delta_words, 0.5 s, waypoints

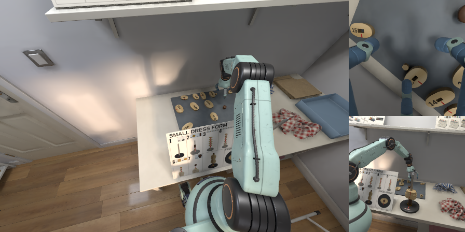R 384 632 663, 29 95 10, -89 31 -33, 85, tips 0 -50 147, 44 26 147, -44 25 147. Base. Camera 725, 0 82 57, 100 0 0

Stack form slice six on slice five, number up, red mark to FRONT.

R left 48 down 33 away 61 tipaway 2 ccw 15 tipright 4 close 1t500500500i499499500m500500500 B500500500
